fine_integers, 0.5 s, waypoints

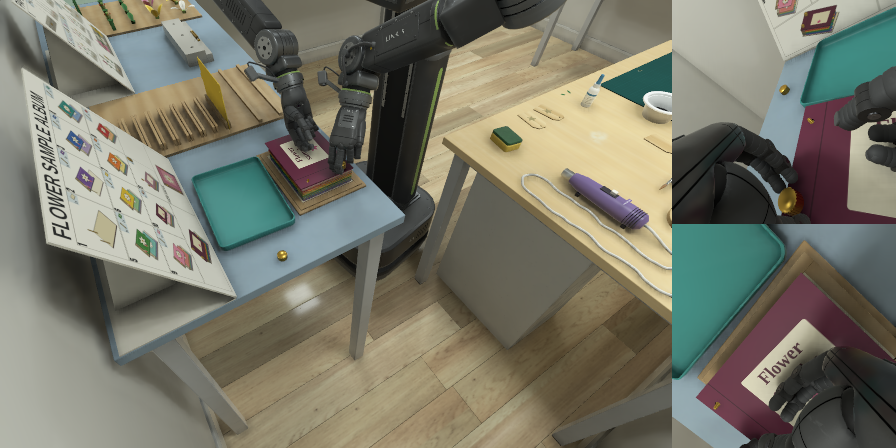R 448 166 886, 22 95 -22, -5 -21 -98, 18, tips 13 24 105, 20 55 105, 5 54 105, -8 34 56, -18 33 50. L 424 241 861, -1 0 -100, -86 -51 1, 25, tips 12 -21 104, 20 -58 105, 6 -58 105, -8 -34 54, -18 -33 49. Base. Camera 836 664 1368, -44 -46 -77, -73 68 1
44834,16578,88563,-17817,2047,-1669,1795,1260,2403,10485,1968,5482,10543,504,5434,10508,-835,3395,5586,-1754,3309,4969,42412,24117,86104,27288,-15472,-66,2493,1223,-2082,10404,1997,-5827,10526,554,-5841,10456,-787,-3366,5374,-1825,-3293,4916,0,0,0

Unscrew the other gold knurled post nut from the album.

44802,16609,88115,-17733,2028,-1696,2256,1272,2415,10484,1964,5467,10467,519,6366,10630,-839,3399,5601,-1812,3331,4948,42255,24440,86065,14110,-28033,-92,2525,1190,-2069,10407,1997,-5834,10524,552,-5839,10554,-886,-3359,5508,-1814,-3297,4935,-3,1,0
